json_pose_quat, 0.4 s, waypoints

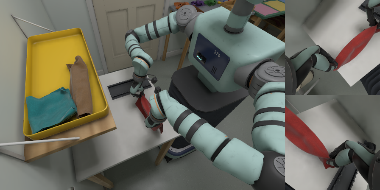R 393 -69 98, -41 7 -91, 91 4 -41, 0, tips 12 30 105, 17 42 105, 3 43 105. L 392 116 138, -59 -7 -80, -81 3 59, 0, tips 9 -34 104, 16 -36 103, 4 -43 106. Base. Camera 583 335 709, -26 -53 -80, -91 41 3
{"right": {"position": [0.393, -0.069, 0.098], "rotation": [0.175, -0.683, -0.698, 0.124], "gripper": 0.000, "thumb": [0.012, 0.030, 0.105], "index": [0.017, 0.042, 0.105], "middle": [0.003, 0.043, 0.105]}, "left": {"position": [0.392, 0.116, 0.138], "rotation": [0.246, 0.668, -0.675, -0.192], "gripper": 0.000, "thumb": [0.009, -0.034, 0.104], "index": [0.016, -0.036, 0.103], "middle": [0.004, -0.043, 0.106]}, "base": [0.000, 0.000, 0.000]}

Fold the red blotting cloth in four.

{"right": {"position": [0.392, -0.076, 0.122], "rotation": [0.227, -0.672, -0.683, 0.175], "thumb": [0.015, 0.054, 0.095], "index": [0.016, 0.028, 0.099], "middle": [0.004, 0.035, 0.101]}, "left": {"rotation": [0.246, 0.668, -0.676, -0.192], "thumb": [0.014, -0.051, 0.097], "index": [0.016, -0.029, 0.100], "middle": [0.004, -0.035, 0.102]}}
